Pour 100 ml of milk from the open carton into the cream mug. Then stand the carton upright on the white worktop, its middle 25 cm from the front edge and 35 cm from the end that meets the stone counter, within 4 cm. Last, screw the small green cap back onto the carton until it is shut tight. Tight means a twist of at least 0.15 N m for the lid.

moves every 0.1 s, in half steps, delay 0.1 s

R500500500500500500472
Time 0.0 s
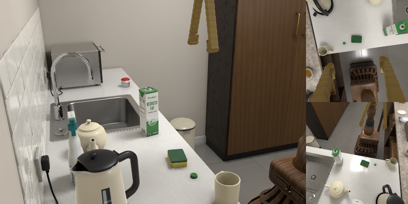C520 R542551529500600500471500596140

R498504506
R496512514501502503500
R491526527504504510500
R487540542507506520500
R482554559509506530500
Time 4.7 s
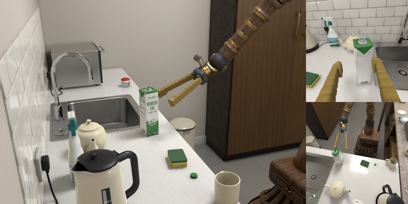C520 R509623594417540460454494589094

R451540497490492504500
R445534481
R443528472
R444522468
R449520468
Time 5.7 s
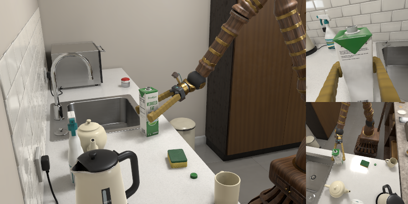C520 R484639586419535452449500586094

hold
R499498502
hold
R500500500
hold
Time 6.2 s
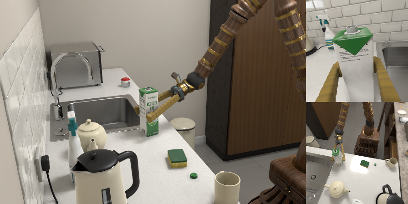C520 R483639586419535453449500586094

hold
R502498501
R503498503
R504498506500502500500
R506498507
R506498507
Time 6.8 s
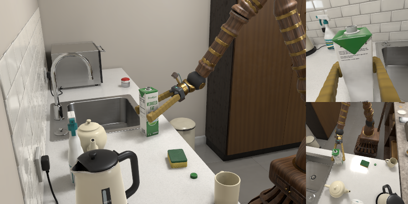C520 R484639587419535453450500587094

R506498507
R505498504
hold
hold
R500500500498500499475
hold
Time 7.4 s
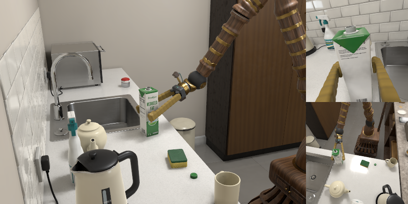C520 R485638588419535453450500587094

hold
hold
hold
hold
hold
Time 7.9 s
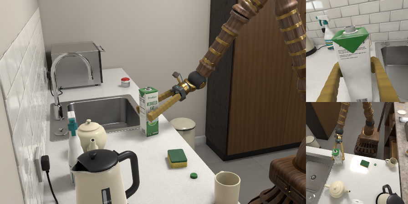C520 R485638588419534453450501587081

hold
hold
hold
hold
R500500500500502500497
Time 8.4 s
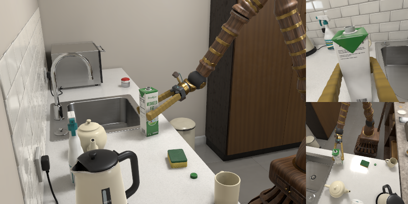C520 R485638588419534453450501587071

hold
hold
hold
hold
hold
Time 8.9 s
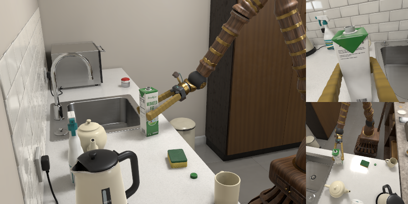C520 R485638588418534453451501587071

hold
R502492496
R504484491
R508466482
R513452473502500501500
R520440458504498502500
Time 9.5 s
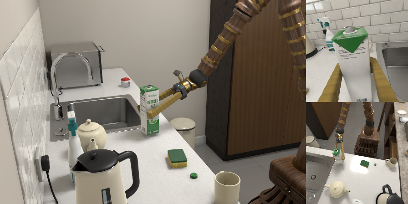C520 R486634585418534453451500587071

R527438442507498503500
R534452423510498506500
R542470411514498508500
R544484406516496509500
R542490405515496511500
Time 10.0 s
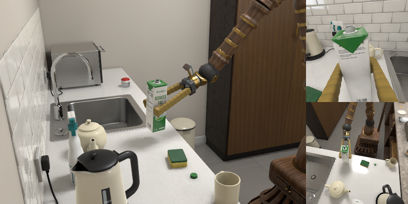C520 R495623566417534456450489586071

R542496405515496511500
R543494403516496509500
R543496403516494509500
R544498406516494509500
R542498405516494509500
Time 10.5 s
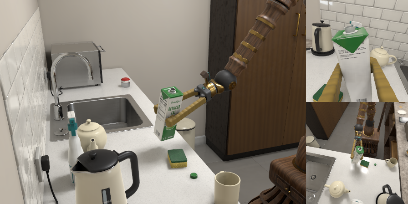C520 R507623540414531459450471582071

R543500403516496509500
R543502403516496509500
R542502405516494509500
R542504405516494509500
R543506403516494509500
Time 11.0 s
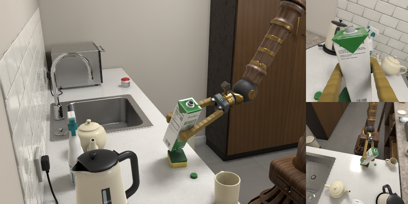C520 R518623514412529462452454575071

R543508403516494509500
R542510405516494509500
R538508410516494509500
R536510415514494508500
R532508429512496507500
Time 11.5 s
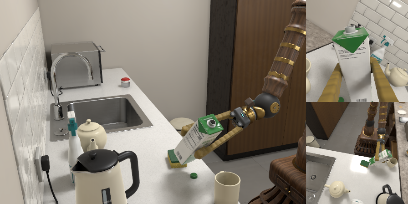C520 R529627488411527464456439566071

R525504445508496506500
R515504463506496502500
R509502478504496502500
R506498490
hold
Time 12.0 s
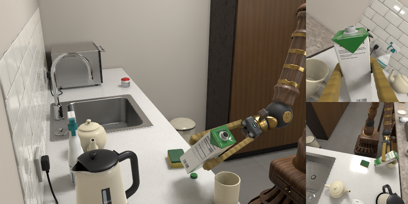C520 R535629476410525464457434561071

hold
R499496502503500499500
hold
hold
R500498500502500501500
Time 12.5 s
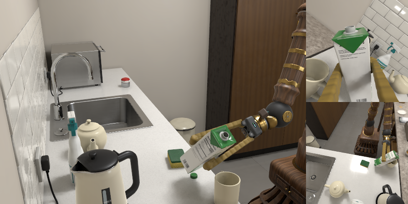C520 R534629477410525464457433561071

R499498502504500502500
R499500502507500503500
R498500504508500506500
R498500506512500507500
R495502507514502508500
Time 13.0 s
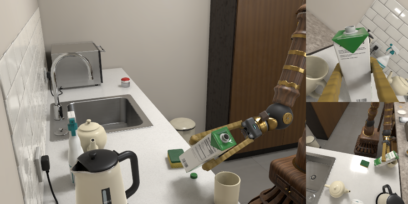C520 R534629477409524465459429557071

R495506507517502511500
R495508507519500512500
R495510507521500513500
R495512507521500513500
R498514506522500516500
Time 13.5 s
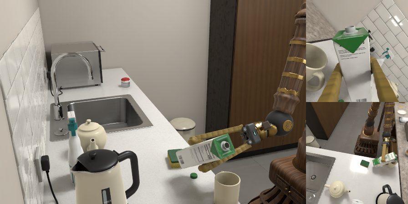C520 R533632479407519469468416544071

R498510504522500516500
R497508503521500513500
R496502505521500513500
R497498507521500513500
R498496506521502513500
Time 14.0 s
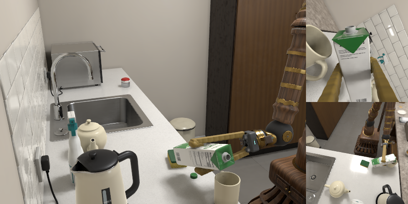C520 R532634480405511472481406527071

R497494503517502511500
R497494501513500510500
R499496502512500507500
R499496502510500506500
R499496502507500505500
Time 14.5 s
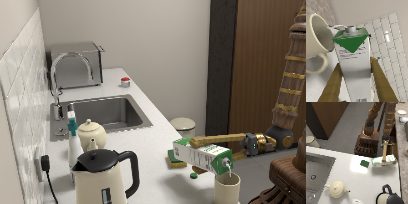C520 R531634481404506473490401514071

hold
R500498500502500501500
hold
hold
hold
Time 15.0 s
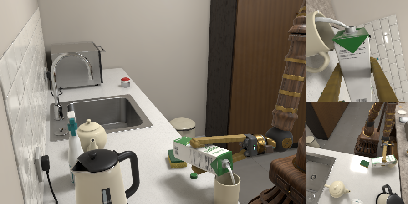C520 R531634481404504473492401512071

hold
hold
hold
hold
hold
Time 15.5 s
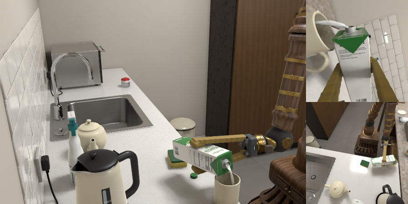C520 R531634481404504473492401512071

hold
hold
hold
hold
hold
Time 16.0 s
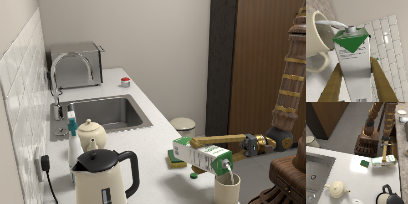C520 R531634481404504473492401512071

hold
hold
hold
hold
hold
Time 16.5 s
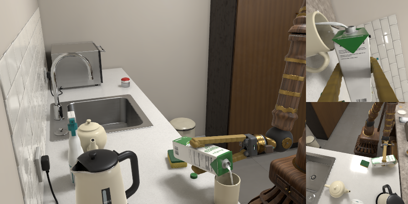C520 R531634481404504473492401512071

hold
hold
hold
R502494501503500499500
R502494501504500500500
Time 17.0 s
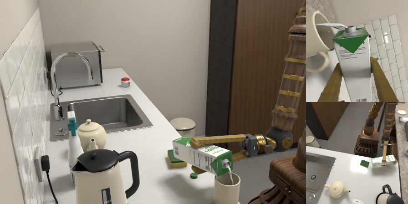C520 R531634481404504473492401512071

R500494500504500502500
R499494502504500502500
hold
hold
hold
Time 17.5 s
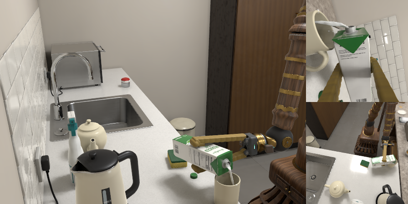C520 R531633481404504473493401509071

hold
hold
hold
hold
hold
